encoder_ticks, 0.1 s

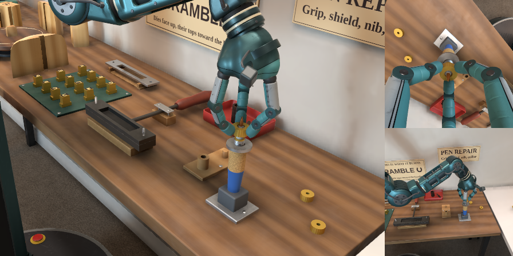R joints 13 26 87 -7 -74 -170, 567 -127 171, 0 0 -100, -92 39 0, 23, tips 0 -20 152, 16 9 152, -18 10 152. Torso joints 771. Base. Camera 622 -767 507, -18 86 -48, 97 23 5
2198,2339,3042,1971,1211,109,23,0,-20,152,16,9,152,-18,10,152,771,0,0,2048

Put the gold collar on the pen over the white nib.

2198,2336,3032,1970,1225,111,8,0,-10,148,3,1,145,-6,2,145,771,0,0,2048
